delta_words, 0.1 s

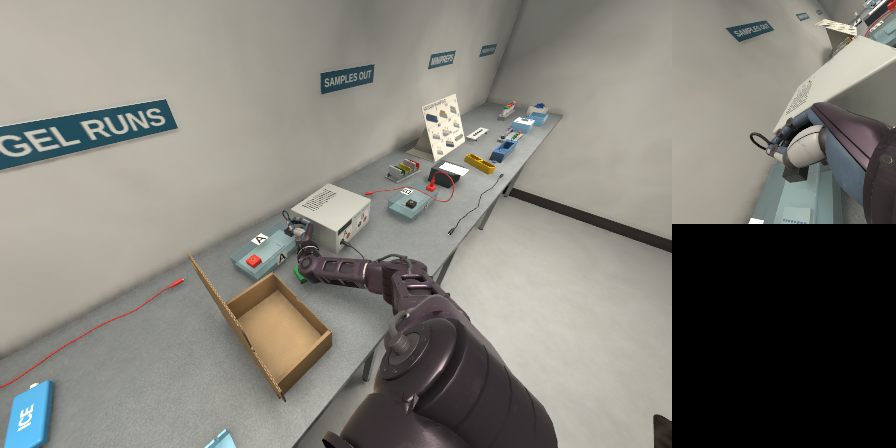R -147 507 603, -80 2 60, 60 -2 80, 2, tips 21 31 104, 21 45 105, 6 46 106, -9 36 47, -18 35 43. Base. Head -50 40. Camera 614, 0 65 76, 100 0 0

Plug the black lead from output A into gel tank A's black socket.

R left 3 down 6 tipnear 1 close 2t495523489i496488494m498486493r500500500l500500500 B500500500
